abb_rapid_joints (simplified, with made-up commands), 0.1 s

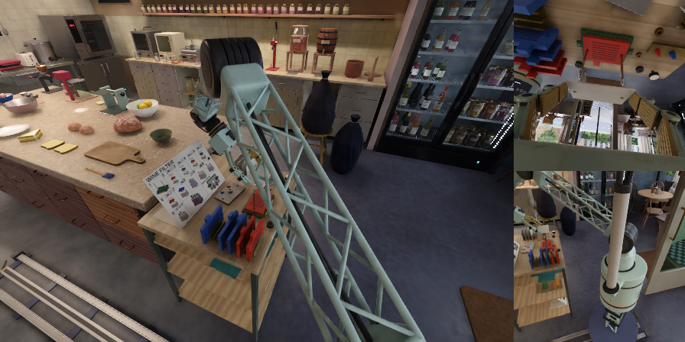R joints -9 58 70 152 -89 -32, 837 -33 1058, -45 -55 -70, 77 -63 -1, 150. Torso joints 222. Base. Head -16 37. Camera 64 185 1666, 77 -23 -60, -28 -96 0
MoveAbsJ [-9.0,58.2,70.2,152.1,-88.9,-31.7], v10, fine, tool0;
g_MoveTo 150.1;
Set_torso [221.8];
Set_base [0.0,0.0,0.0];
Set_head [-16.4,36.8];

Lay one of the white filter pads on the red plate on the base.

MoveAbsJ [-9.0,59.1,70.8,152.0,-87.0,-30.9], v200, fine, tool0;
g_MoveTo 147.8;
Set_head [-16.3,36.9];
